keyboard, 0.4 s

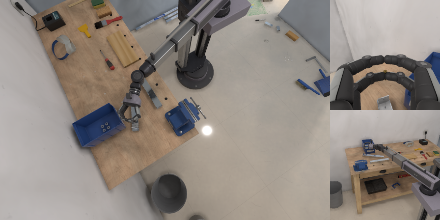R -226 771 156, -19 9 -98, -98 0 19, 0, tips 18 -8 130, 18 6 130, -18 7 130, -18 -7 130. Camera 948, -4 96 28, 100 4 0

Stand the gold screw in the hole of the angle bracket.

> f40
